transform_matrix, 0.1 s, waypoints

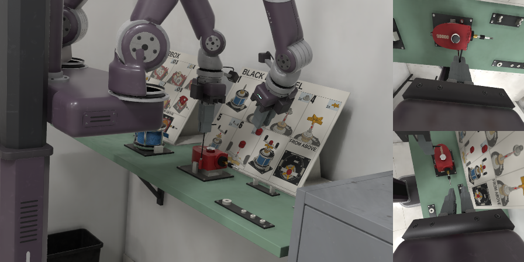R 406 -210 190, 21 57 -79, 97 -6 22, 16. L 354 -54 139, -1 0 -100, -8 -100 0, 2. Base. Camera -615 -1272 511, 59 77 -24, 80 -59 8
right matrix: -0.074 0.974 0.213 0.406 0.821 -0.062 0.568 -0.210 0.567 0.217 -0.795 0.190; gripper: 0.016
left matrix: 0.997 -0.083 -0.008 0.354 -0.083 -0.997 0.004 -0.054 -0.008 -0.004 -1.000 0.139; gripper: 0.002
base: 0.000 0.000 0.000

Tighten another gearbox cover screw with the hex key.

left matrix: 0.999 0.030 -0.009 0.354 0.030 -1.000 0.005 -0.054 -0.009 -0.005 -1.000 0.143; gripper: 0.000
base: 0.001 0.000 0.000
